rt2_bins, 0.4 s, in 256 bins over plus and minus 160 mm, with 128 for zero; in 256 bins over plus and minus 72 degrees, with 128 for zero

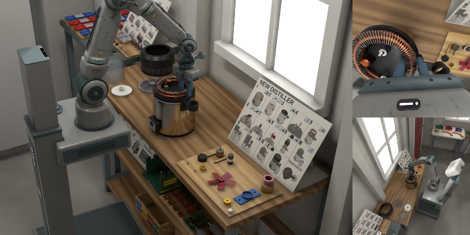R 446 -64 206, -1 1 -100, 33 -94 -1, 32. Base. Camera -460 -1819 1363, 37 75 -55, 90 -44 0

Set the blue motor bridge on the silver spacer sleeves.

0 128 116 166 128 128 128 181 128 128 128
